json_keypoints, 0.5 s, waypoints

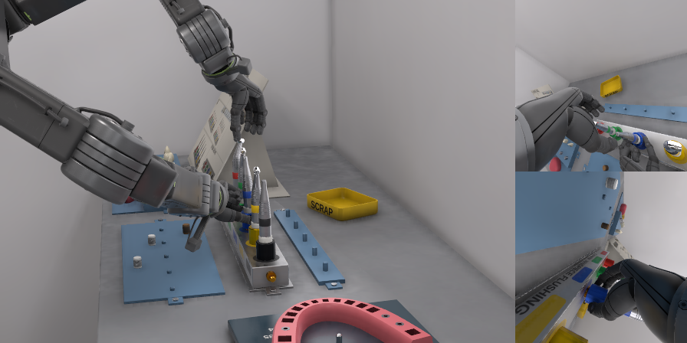R 535 7 57, 85 27 -46, -30 95 0, 26, tips 13 20 104, 21 58 105, 5 58 105, -8 35 47, -18 35 42. L 540 7 217, 0 1 -100, -70 -72 0, 47, tips 12 -9 105, 18 -69 105, 3 -69 105, -11 -70 102, -23 -71 91. Base. Camera 329 -1433 514, 15 96 -25, 99 -16 -3
{"right": {"points": [433.6, -24.7, 112.1, 542.1, -14.6, 56.8, 528.6, 28.9, 57.0], "thumb": [12.9, 20.2, 104.5], "index": [20.5, 58.5, 105.4], "middle": [5.0, 58.1, 105.2], "ring": [-8.0, 35.3, 46.7], "little": [-18.4, 35.2, 42.5]}, "left": {"points": [540.0, 6.0, 337.3, 516.6, -17.5, 217.1, 563.4, 30.6, 217.4], "thumb": [12.1, -9.5, 104.9], "index": [17.7, -69.0, 105.5], "middle": [2.8, -69.4, 105.5], "ring": [-10.9, -69.7, 102.2], "little": [-23.5, -71.0, 91.4]}, "base": [0.0, 0.0, 0.000]}

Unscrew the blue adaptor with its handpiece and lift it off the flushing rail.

{"right": {"points": [437.2, -33.7, 117.4, 541.6, -7.8, 62.2, 530.3, 20.4, 62.3], "thumb": [13.4, 40.2, 97.9], "index": [18.4, 46.3, 102.2], "middle": [5.1, 47.0, 101.3], "ring": [-8.6, 35.9, 46.6], "little": [-18.1, 35.3, 42.4]}, "left": {"points": [539.9, 6.5, 364.5, 511.7, -10.7, 244.3, 568.3, 25.3, 244.6], "thumb": [12.2, -9.5, 104.9], "index": [17.7, -68.7, 105.5], "middle": [2.9, -69.4, 105.4], "ring": [-10.8, -69.9, 102.2], "little": [-23.4, -71.1, 91.4]}, "base": [-0.3, -0.1, 0.000]}
